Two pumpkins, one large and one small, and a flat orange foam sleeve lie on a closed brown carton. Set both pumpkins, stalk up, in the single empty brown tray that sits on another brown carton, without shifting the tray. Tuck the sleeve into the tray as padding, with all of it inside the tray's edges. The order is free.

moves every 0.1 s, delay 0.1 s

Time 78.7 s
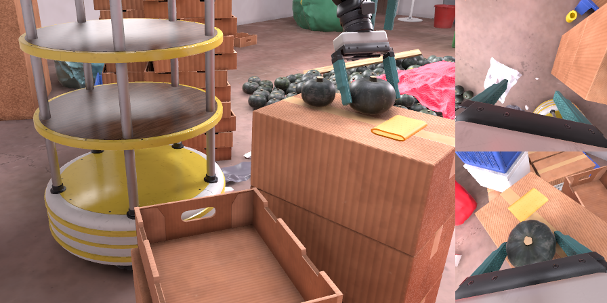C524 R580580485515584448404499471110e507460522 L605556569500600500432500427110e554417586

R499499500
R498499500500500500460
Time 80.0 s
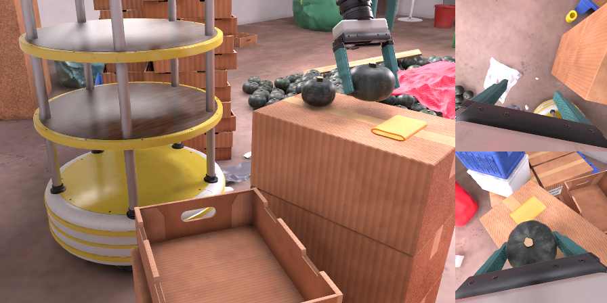C524 R578571483516584447404500471102e507451520 L605556569500600500432500427110e554417586

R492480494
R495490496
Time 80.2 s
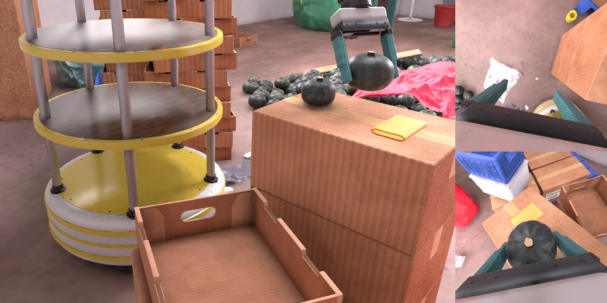C524 R576566481516584448404500471102e506444519 L605556569500600500432500427110e554417586

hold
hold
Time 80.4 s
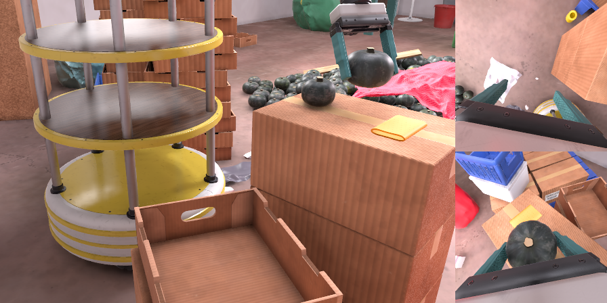C524 R575564481516584448404500471102e505441519 L605556569500600500432500427110e554417586

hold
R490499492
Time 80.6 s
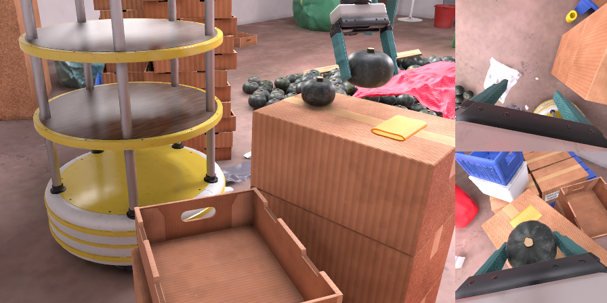C524 R575564481516584448404500471102e505441519 L605556569500600500432500427110e554417586

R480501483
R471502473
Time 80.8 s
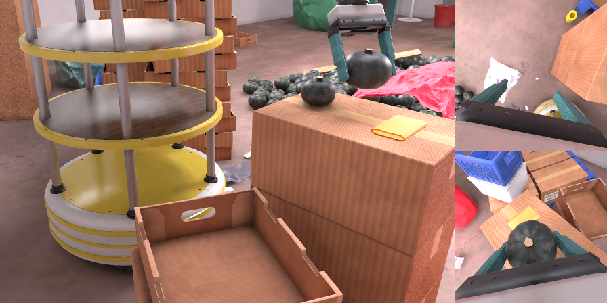C524 R573565478516584447404500471102e505441518 L605556569500600500432500427110e554417586

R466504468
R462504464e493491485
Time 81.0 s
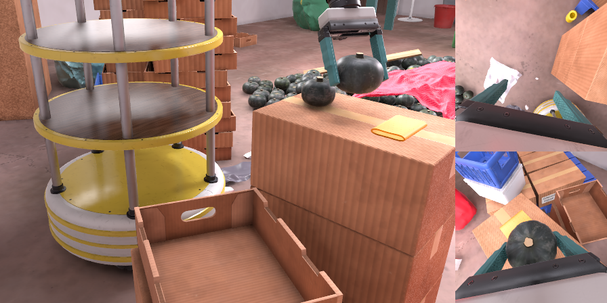C524 R566566472516584448404500471102e504438515 L605556569500600500432500427110e554417586

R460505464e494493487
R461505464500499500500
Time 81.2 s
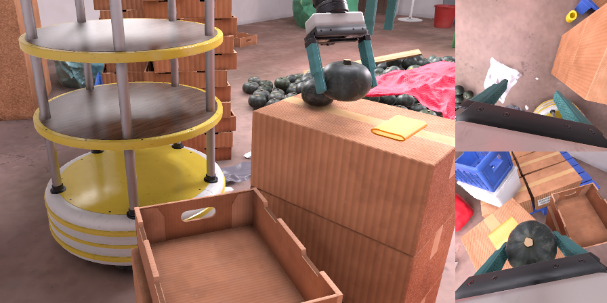C524 R558567464516584448404500471102e502435512 L605556569500600500432500427110e554417586

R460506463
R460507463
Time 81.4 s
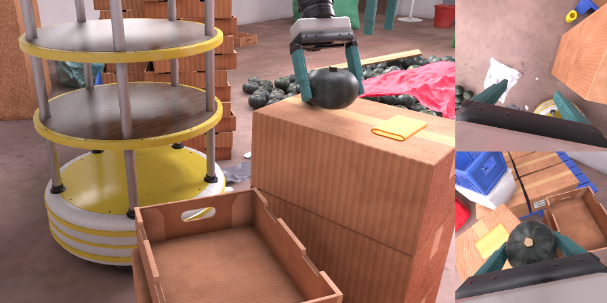C524 R550569456517584448405500470102e501434509 L605556569500600500432500427110e554417586

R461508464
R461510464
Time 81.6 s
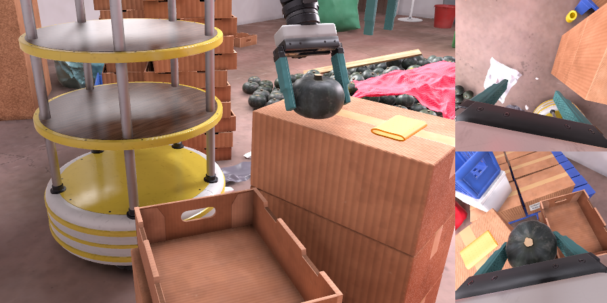C524 R541571448516584448405500470102e499433505 L605556569500600500432500427110e554417586

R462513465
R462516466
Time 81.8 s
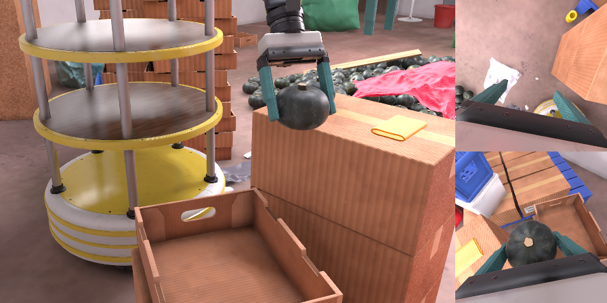C524 R533574440516584448405500470102e496434498 L605556569500600500432500427110e554417586

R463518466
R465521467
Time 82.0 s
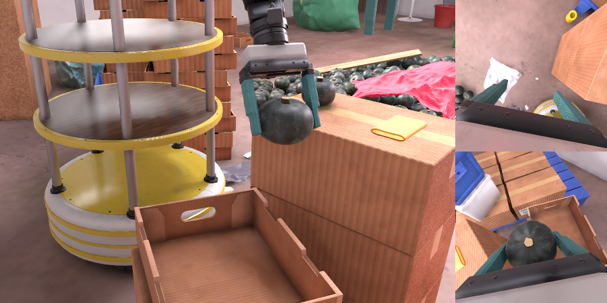C524 R525578433516584448405500470102e491437490 L605556569500600500432500427110e554417586

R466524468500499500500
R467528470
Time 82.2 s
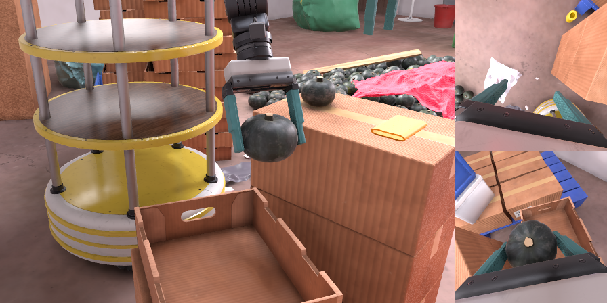C524 R517583426516584448405500470102e485441482 L605556569500600500432500427110e554417586

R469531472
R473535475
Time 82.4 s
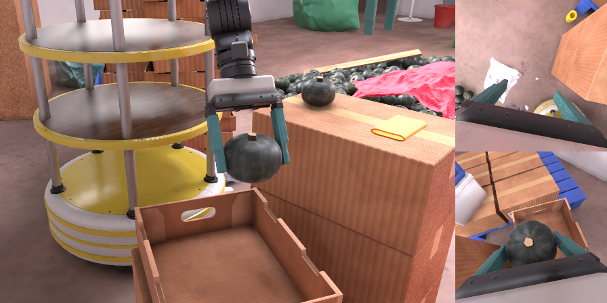C524 R510590419516584448405500469102e480447475 L605556569500600500432500427110e554417586

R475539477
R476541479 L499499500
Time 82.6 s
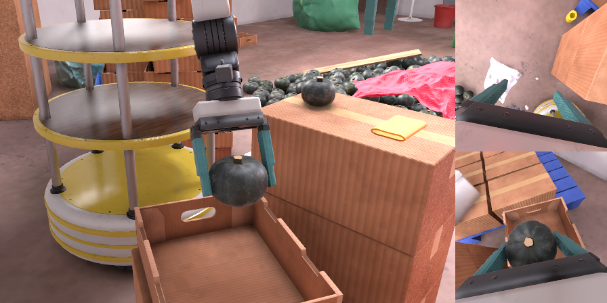C524 R505598414516584448405500469102e475455470 L605556569500600500432500427110e554417586

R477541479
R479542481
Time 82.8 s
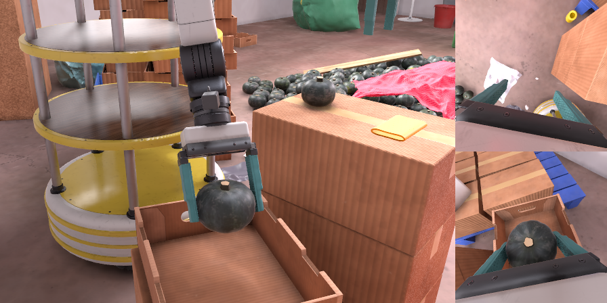C524 R499608409516584448405500469102e470465467 L605556569500600500432500427110e554417586

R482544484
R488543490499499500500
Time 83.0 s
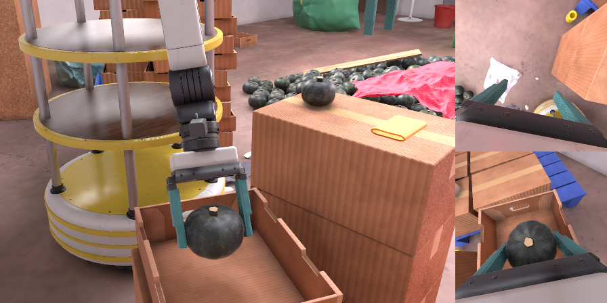C524 R495618405516584448405500469102e465476466 L605556569500600500432500427110e554417586

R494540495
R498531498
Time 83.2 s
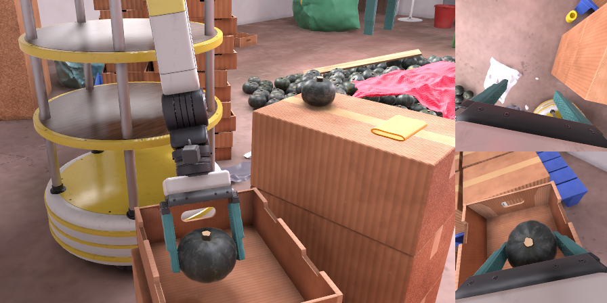C524 R493628403516584448405499469102e462487468 L605556569500600500432500427110e554417586

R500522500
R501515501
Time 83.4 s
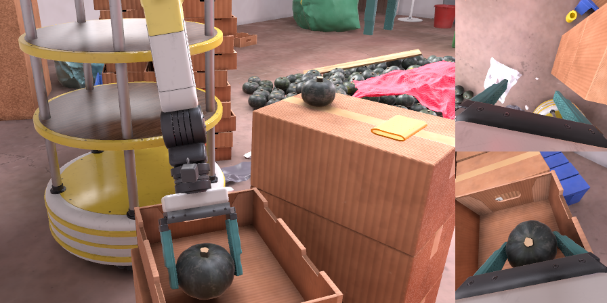C524 R492634402516584448405499469102e461497472 L605556569500600500432500427110e554417586

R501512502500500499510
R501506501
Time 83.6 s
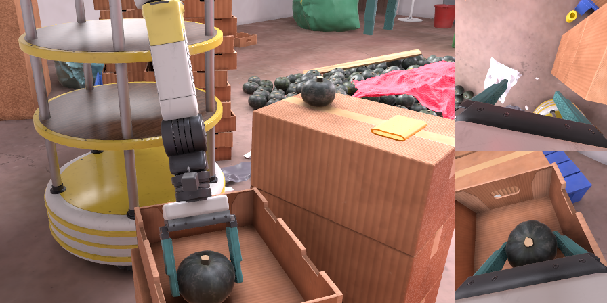C524 R493638402517584448405499469102e460503476 L605556569500600500432500427110e554417586

hold
hold
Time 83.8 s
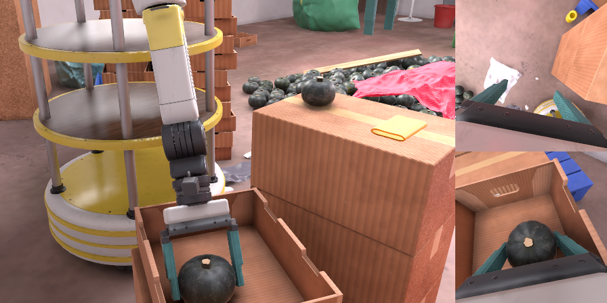C524 R493639402517584448405500469110e459507477 L605556569500600500432500427110e554417586

hold
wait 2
R498499502
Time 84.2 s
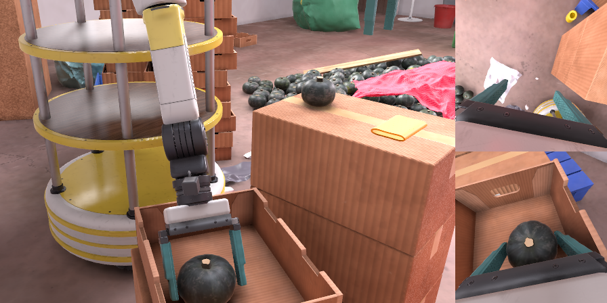C524 R493639402517584448405500469110e459506478 L605556569500600500432500427110e554417586

hold
R498499502
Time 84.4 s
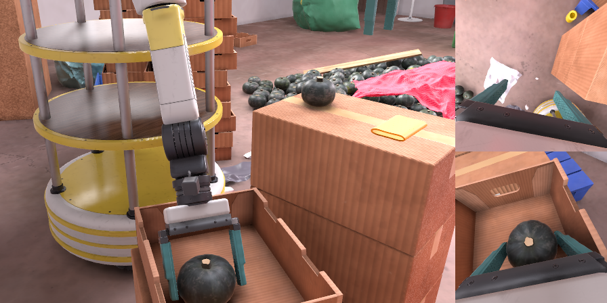C524 R493639402517584448405500469110e459506477 L605556569500600500432500427110e554417586

hold
hold
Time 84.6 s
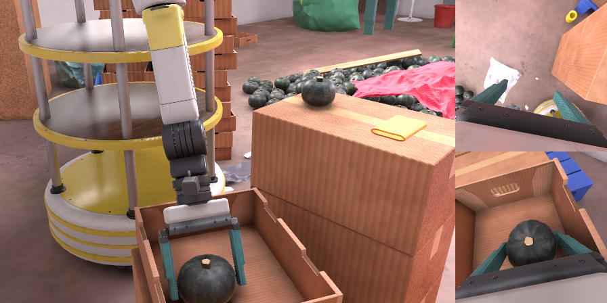C524 R493639403517584448405500469110e459506477 L605556569500600500432500427110e554417586

hold
R498486500
R498473501500500500460
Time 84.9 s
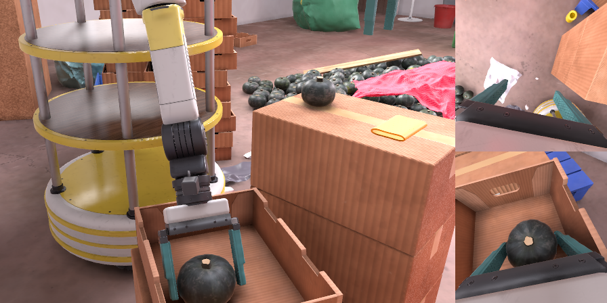C524 R493639403517584448405500469110e459506477 L605556569500600500432500427110e554417586

R502459502500500500460e506450475
R507453506500499500460e508445478
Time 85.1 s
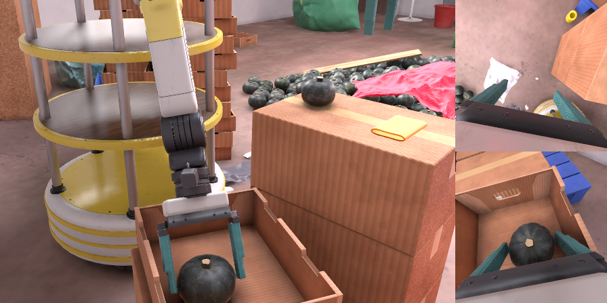C524 R492634403517584448405500469110e460498472 L605556569500600500432500427110e554417586

R514450510500497500500
R520453515500494500461
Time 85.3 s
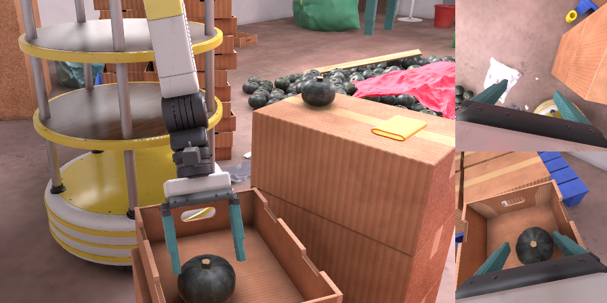C524 R494624404517583448405500468091e461486467 L605556569500600500432500427110e554417586

R524455518500492500500
R527457520501492500500
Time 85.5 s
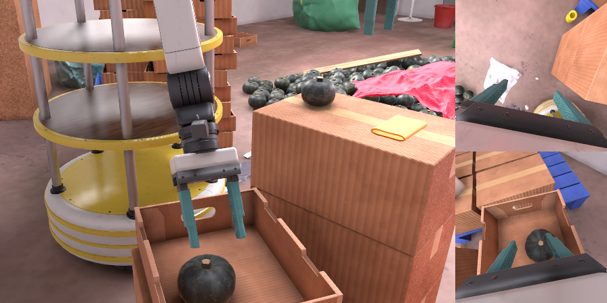C524 R498614407520583448407500464070e464474464 L605556569500600500432500427110e554417586

R529458521500491500500
R529459521500489500500
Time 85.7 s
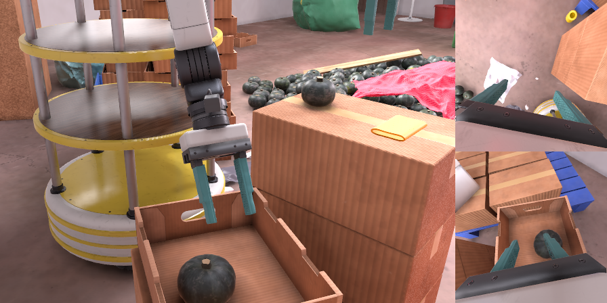C524 R504604411523583450409500458052e466464464 L605556569500600500432500427110e554417586

R530461522500488500500
R533463524500487500500
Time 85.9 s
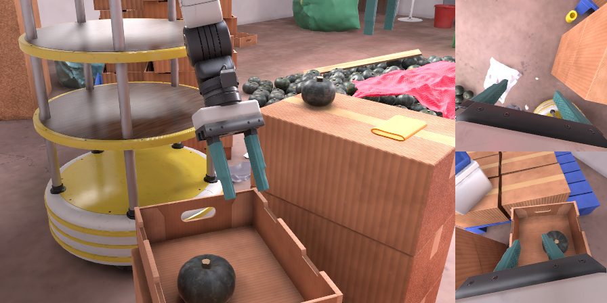C524 R511595416527583452413500451052e469455465 L605556569500600500432500427110e554417586

R535467526500487500500
R537470527500487500500
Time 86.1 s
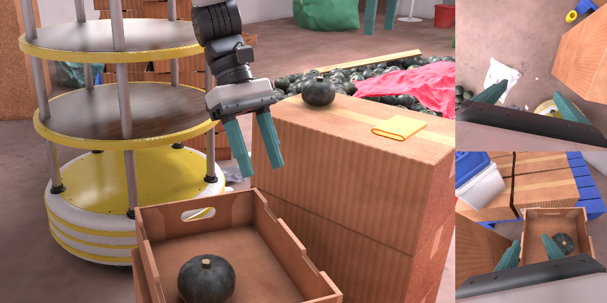C524 R518587421531583454418500443052e471447467 L605556569500600500432500427110e554417586

R538474529500487500500
R539476530500488500500
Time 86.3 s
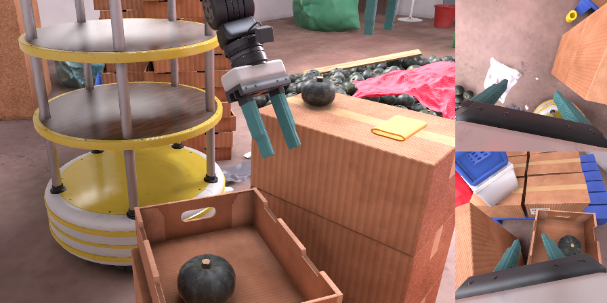C524 R526581427536583458424499435052e474442471 L605556569500600500432500427110e554417586

R540479530500489499500
R541482531500490499500
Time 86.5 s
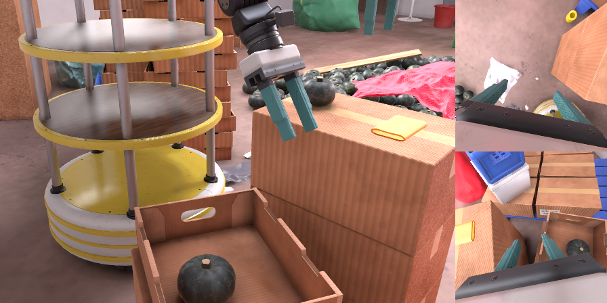C524 R535576433539583461430499428052e478437475 L605556569500600500432500427110e554417586

R541484531500490500500
R542486532500490500500
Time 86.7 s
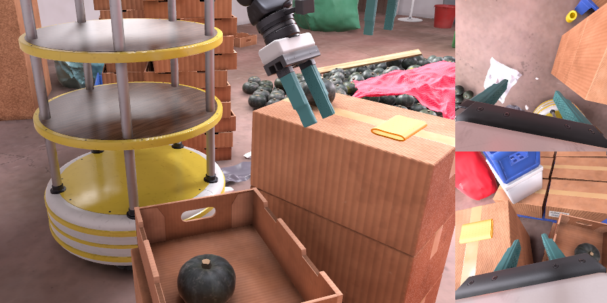C524 R544572440543583464436500423052e481435479 L605556569500600500432500427110e554417586

R542488531500492500500
R541490531500493500500
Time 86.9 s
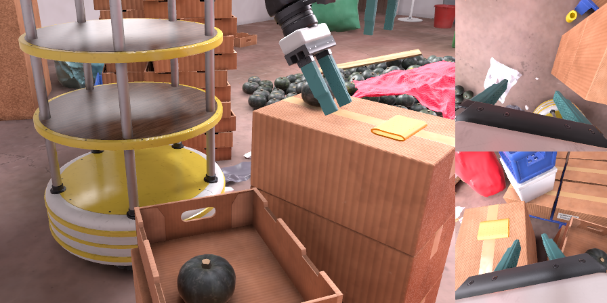C524 R554569446545583467442499418052e486433485 L605556569500600500432500427110e554417586

R539491530500493499500
R535493527500494499500
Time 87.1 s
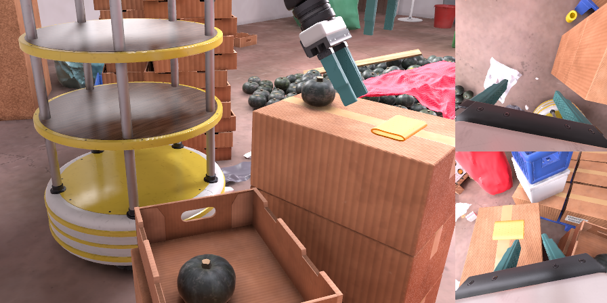C524 R563567453547583470447499415052e491433491 L605556569500600500432500427110e554417586

R526495520500496500500
R517496514500498500500
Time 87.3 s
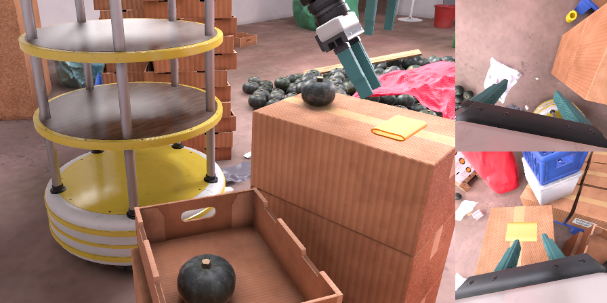C524 R571565459549583472451500413052e495434497 L605556569500600500432500427110e554417586

R508497506
hold
